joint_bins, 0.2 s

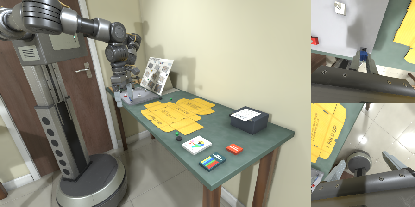R joints 90 26 -107 89 -73 0 154, 552 -212 1000, 0 0 -100, 0 -100 0, 110. L joints 70 27 -111 107 -66 -26 31, 394 189 851, 0 0 -100, 68 -73 0, 19. Torso joints 874. Base. Camera 890 -866 1261, -26 89 -38, 97 24 -10

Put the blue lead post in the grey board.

128 128 128 128 128 128 128 255 128 128 128 127 128 128 127 0 128 128 128 128
